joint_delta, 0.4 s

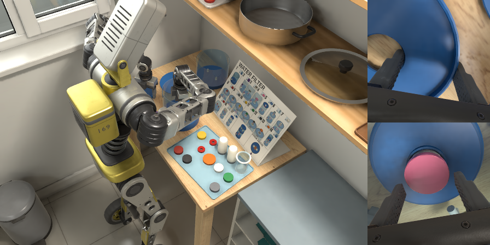R joints 72 -12 -103 62 -96 73 -83, 381 132 847, -8 3 -100, -34 -94 0, 71. L joints 74 67 -124 102 68 -45 -100, 325 357 765, 0 0 -100, 55 -83 0, 68. Torso joints 476. Base. Camera -286 -911 2134, 36 55 -75, 83 -56 0

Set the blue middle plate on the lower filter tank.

R501500501502501502502460 L500500500500500500500490 B500500500
